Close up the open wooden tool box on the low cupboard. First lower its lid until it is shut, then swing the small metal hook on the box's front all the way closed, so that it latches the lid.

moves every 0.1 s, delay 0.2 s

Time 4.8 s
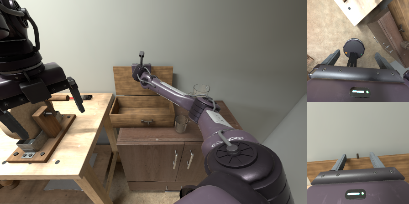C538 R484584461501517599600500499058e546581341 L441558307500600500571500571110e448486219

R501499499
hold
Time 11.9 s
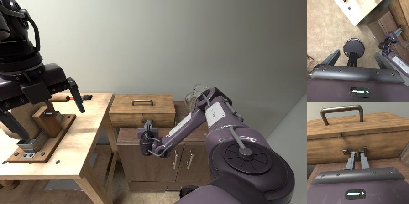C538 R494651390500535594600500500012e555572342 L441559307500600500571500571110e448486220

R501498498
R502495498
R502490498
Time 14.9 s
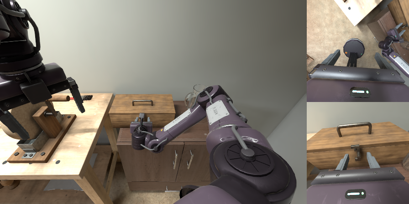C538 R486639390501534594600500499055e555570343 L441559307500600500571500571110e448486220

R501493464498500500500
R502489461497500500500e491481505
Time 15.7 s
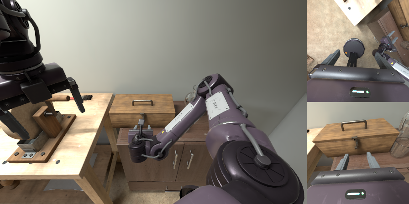C538 R487632369500542591600500499055e553560344 L441559307500600500571500571110e448486220

hold
hold
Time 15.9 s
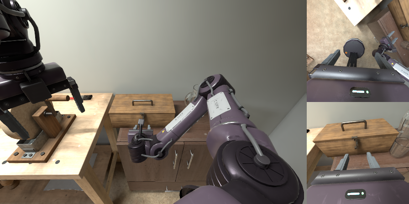C538 R487632369501542591600500499055e554561344 L441559307500600500571500571110e448486220

hold
hold
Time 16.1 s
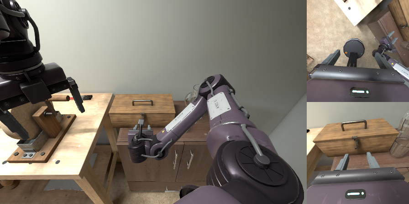C538 R487632369501542591600500499055e554561344 L441559307500600500571500571110e448486220

hold
hold
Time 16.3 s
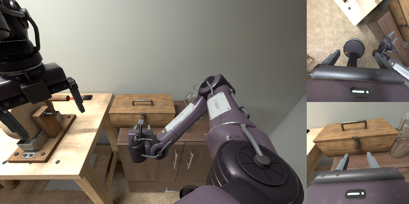C538 R487632369501542591600500499055e554561344 L441559307500600500571500571110e448486220

hold
hold
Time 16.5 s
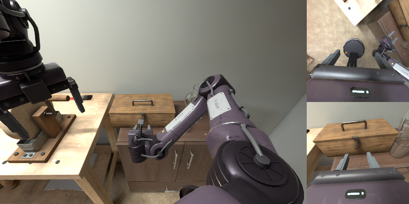C538 R487632369501542591600500499055e554561344 L441559307500600500571500571110e448486220

hold
hold
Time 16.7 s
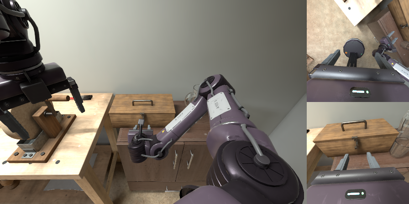C538 R487632369501542591600500499055e554561344 L441559307500600500571500571110e448486220

done
